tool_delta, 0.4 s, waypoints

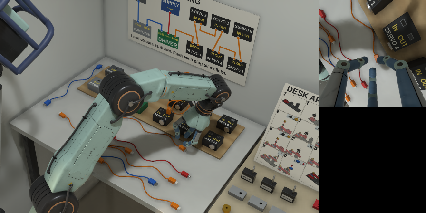R 143 1092 1147, -34 94 6, 93 34 -10, 25, tips 0 -20 147, 18 10 147, -18 10 147. Base. Camera 1152, 3 64 77, 100 -5 0

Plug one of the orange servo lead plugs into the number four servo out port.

R502497502512481454501t500500500i500500500m500500500
